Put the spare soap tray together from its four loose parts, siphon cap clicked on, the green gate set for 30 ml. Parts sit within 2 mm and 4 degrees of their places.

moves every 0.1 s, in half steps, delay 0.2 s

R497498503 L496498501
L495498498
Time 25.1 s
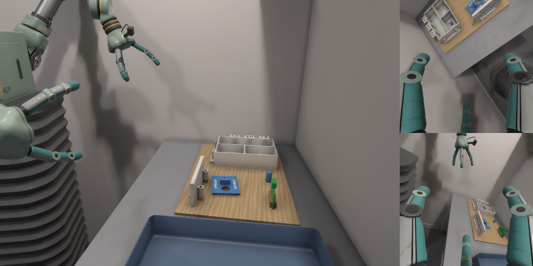C519 R424531375528507596596508472142t500418647i571541647m429541647e349490305 L439519486543590494476505403142t500582647i571459647m429459647e372429534

L492498490
R498496501 L484498472
L474498450
L462498426
L456498409
R496498501 L455496406
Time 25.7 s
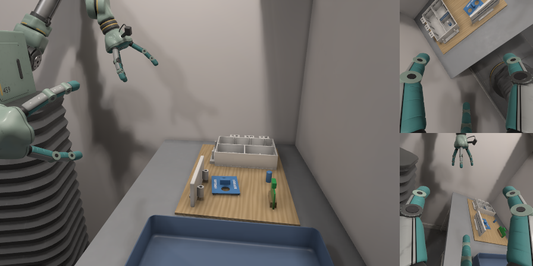C519 R424531375528507596596508472142t500418647i571541647m429541647e349490305 L437519482543590494476505403142t500582647i571459647m429459647e372428530

L457498411
L464498432
L474498456
L486498477
hold
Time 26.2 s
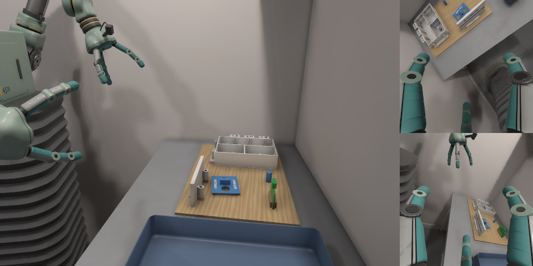C519 R424531375528507596596508472142t500418647i571541647m429541647e349490305 L429519463543590494476505403142t500582647i571459647m429459647e369422511

hold
hold
hold
hold
hold
L495496504
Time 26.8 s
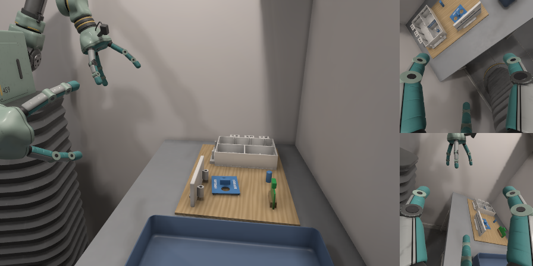C519 R424531375528507596596508472142t500418647i571541647m429541647e349490305 L428519460543590494476505403142t500582647i571459647m429459647e369422508

hold
L495496504
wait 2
B500499502
B501497510
B502493521
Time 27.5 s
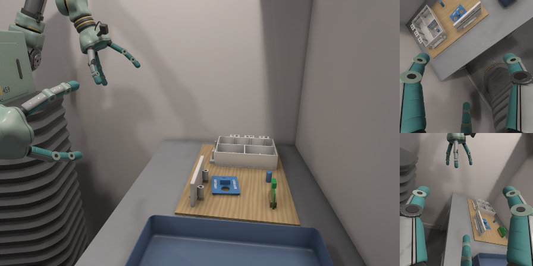C519 R424531375528507596596508472142t500418647i571541647m429541647e349490305 L427519460543590494476505403142t500582647i571459647m429459647e369422508

B504489534
B505484544
L500498500 B507481555
B508478563
B509476571
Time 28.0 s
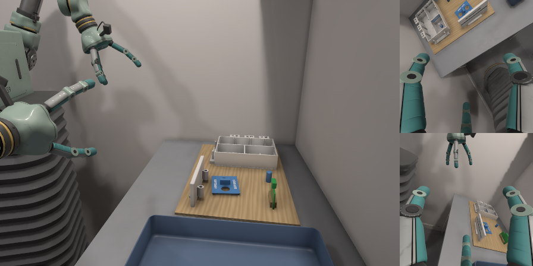C519 R432531380520507598598508480142t500418647i571541647m429541647e363490303 L428519465543590498484505401142t500582647i571459647m429459647e366422507

B510474577
B511473582
B511472585
B511472586
B511472586
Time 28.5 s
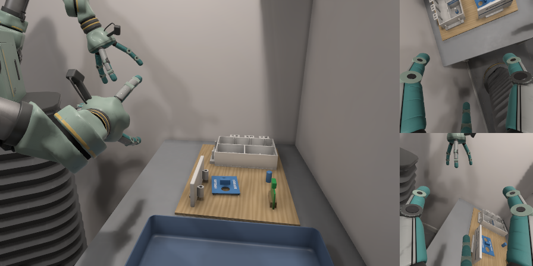C519 R452531397495507600600508504142t500418647i571541647m429541647e404490305 L427519478543590508509505401142t500582647i571459647m429459647e356422504

B511472583
B510473579
B510475573
B509478567
B507481558
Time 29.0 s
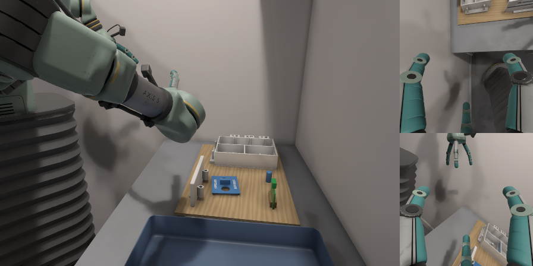C519 R470531422466507594594508533142t500418647i571541647m429541647e450490321 L422519492538590520537505407142t500582647i571459647m429459647e346422497

B505484549
B504487538
B503491527
B502495514
hold
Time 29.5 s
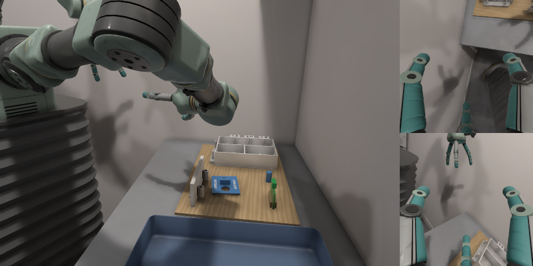C519 R477531442449507586586508551142t500418647i571541647m429541647e477490338 L417519502534590527555505416142t500582647i571459647m429459647e341422491

hold
hold
hold
hold
hold
